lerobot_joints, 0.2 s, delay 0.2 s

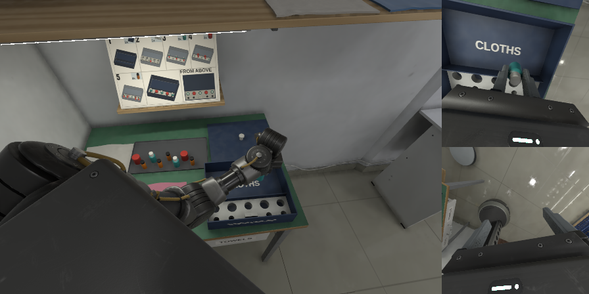R joints -35 127 17 112 -57 19 135, 437 -486 409, 0 0 -100, 0 -100 0, 110. L joints 24 1 -19 82 18 -102 39, 565 199 134, 8 7 -99, 64 -77 0, 29. Torso joints 938. Base. Head 38 50. Camera 111 47 830, 51 39 -77, 61 -79 0
{"right_j1.pos": -35.3, "right_j2.pos": 127.4, "right_j3.pos": 17.4, "right_j4.pos": 111.8, "right_j5.pos": -56.9, "right_j6.pos": 19.1, "right_j7.pos": 134.8, "right_grip.pos": 100, "left_j1.pos": 24.3, "left_j2.pos": 1.1, "left_j3.pos": -18.9, "left_j4.pos": 81.8, "left_j5.pos": 18.1, "left_j6.pos": -101.9, "left_j7.pos": 39.0, "left_grip.pos": 26, "t1.pos": 938.3, "forward.pos": 0.0, "left.pos": 0.0, "turn_left.pos": 0.0, "pan.pos": 37.9, "tilt.pos": 50.0}

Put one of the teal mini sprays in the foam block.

{"right_j1.pos": -35.3, "right_j2.pos": 127.4, "right_j3.pos": 17.4, "right_j4.pos": 111.9, "right_j5.pos": -56.9, "right_j6.pos": 19.1, "right_j7.pos": 134.9, "right_grip.pos": 100, "left_j1.pos": 26.9, "left_j2.pos": -4.2, "left_j3.pos": -28.8, "left_j4.pos": 76.9, "left_j5.pos": 21.6, "left_j6.pos": -101.3, "left_j7.pos": 49.1, "left_grip.pos": 21, "t1.pos": 938.3, "forward.pos": 0.0, "left.pos": 0.0, "turn_left.pos": 0.0, "pan.pos": 37.9, "tilt.pos": 50.0}
